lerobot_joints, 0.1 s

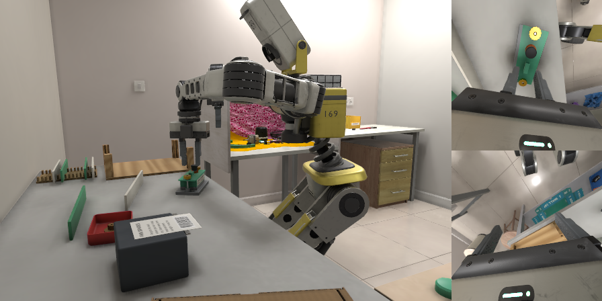R joints 100 52 -76 129 -71 103 -99, 309 -171 915, 0 0 -100, 0 100 0, 110. L joints 102 53 -99 117 -83 88 -36, 388 197 833, 0 0 -100, -99 17 0, 31. Torso joints 260. Base. Camera 284 1124 1022, 0 -99 -17, -100 1 -2
{"right_j1.pos": 100.3, "right_j2.pos": 51.8, "right_j3.pos": -76.0, "right_j4.pos": 129.5, "right_j5.pos": -70.7, "right_j6.pos": 102.6, "right_j7.pos": -99.4, "right_grip.pos": 100, "left_j1.pos": 102.1, "left_j2.pos": 52.6, "left_j3.pos": -98.8, "left_j4.pos": 117.2, "left_j5.pos": -83.3, "left_j6.pos": 87.5, "left_j7.pos": -35.9, "left_grip.pos": 28, "t1.pos": 260.1, "forward.pos": 0.0, "left.pos": 0.0, "turn_left.pos": 0.0}

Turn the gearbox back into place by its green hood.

{"right_j1.pos": 100.3, "right_j2.pos": 51.8, "right_j3.pos": -76.0, "right_j4.pos": 129.5, "right_j5.pos": -70.7, "right_j6.pos": 102.6, "right_j7.pos": -99.4, "right_grip.pos": 100, "left_j1.pos": 99.5, "left_j2.pos": 52.9, "left_j3.pos": -99.9, "left_j4.pos": 117.1, "left_j5.pos": -85.5, "left_j6.pos": 85.2, "left_j7.pos": -36.4, "left_grip.pos": 28, "t1.pos": 260.1, "forward.pos": 0.0, "left.pos": 0.0, "turn_left.pos": 0.0}
